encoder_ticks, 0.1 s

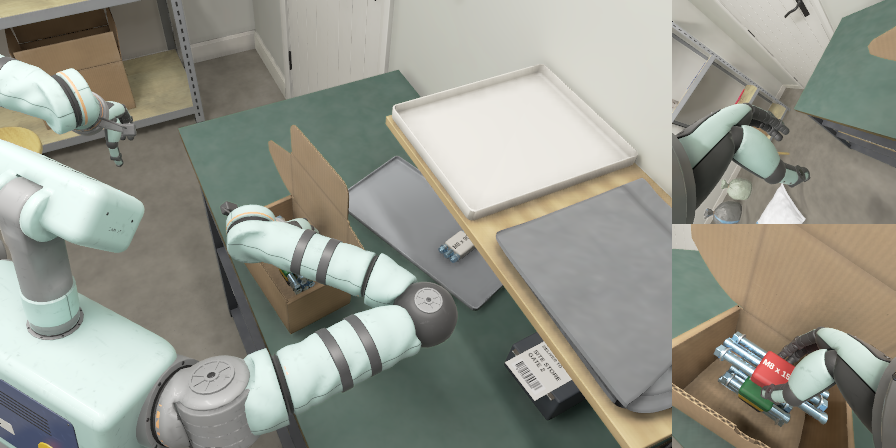R joints 90 61 -64 138 99 -125 171, 461 -116 945, 14 26 -95, 87 -49 0, 38, tips 13 15 105, 19 65 106, 4 65 105. L joints 158 74 -100 131 142 -114 146, 390 163 1123, 0 0 -100, -88 -47 0, 50, tips 13 -8 105, 18 -71 106, 4 -70 105. Torso joints 166. Base. Camera -125 -519 1856, 57 30 -77, 48 -88 1
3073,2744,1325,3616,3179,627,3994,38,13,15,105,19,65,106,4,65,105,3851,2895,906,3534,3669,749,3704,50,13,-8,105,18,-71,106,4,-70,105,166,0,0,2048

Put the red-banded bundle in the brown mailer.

3024,2727,1308,3618,3114,631,3995,23,17,49,93,17,40,99,4,53,102,3849,2895,905,3536,3667,750,3705,50,13,-7,105,18,-70,106,4,-70,105,167,0,0,2048
